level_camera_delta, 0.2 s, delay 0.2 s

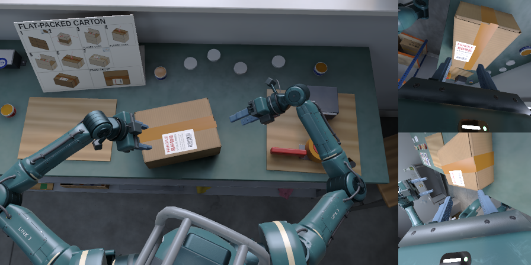R 132 1036 373, -76 64 -15, 62 77 13, 60. L -171 1023 310, 47 87 10, -21 0 98, 60. Base. Camera 1265, 0 95 30, 100 0 0

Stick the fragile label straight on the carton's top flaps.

R500500500 L465482493500500500500 B500500500
